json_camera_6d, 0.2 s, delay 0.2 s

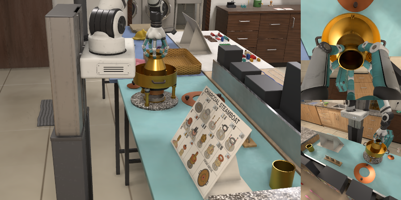R 28 -248 2037, -2 92 39, -68 28 -68, 68, tips 0 -41 147, 41 -12 147, 25 34 147, -25 35 147, -39 -13 146. Base. Camera 847, 2 -92 -39
{"arm": {"position": [0.028, -0.248, 2.037], "rotation": [0.731, 0.278, -0.623, -0.682, 0.277, -0.677], "gripper": 0.068, "thumb": [0.000, -0.041, 0.147], "index": [0.041, -0.012, 0.147], "middle": [0.025, 0.034, 0.147], "ring": [-0.025, 0.035, 0.147], "little": [-0.039, -0.013, 0.146]}, "base": [0.000, 0.000, 0.000]}

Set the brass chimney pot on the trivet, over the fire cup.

{"arm": {"position": [0.028, -0.246, 2.037], "rotation": [0.731, 0.277, -0.624, -0.682, 0.274, -0.678], "gripper": 0.086, "thumb": [0.000, -0.049, 0.147], "index": [0.048, -0.015, 0.147], "middle": [0.030, 0.041, 0.146], "ring": [-0.031, 0.043, 0.146], "little": [-0.048, -0.016, 0.146]}, "base": [0.000, 0.000, 0.000]}
